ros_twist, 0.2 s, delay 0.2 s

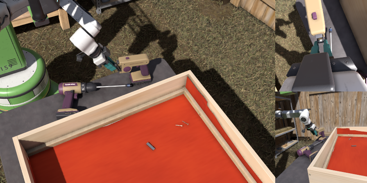R 451 451 133, 14 53 -84, 97 -25 0, 19. Camera 1314 104 1178, -52 30 -80, 45 89 4

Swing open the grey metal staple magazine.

twist: {linear: {x: -0.008, y: -0.037, z: -0.040}, angular: {x: -0.29, y: 0.09, z: 0.00}}
gripper: {position: 0.018}
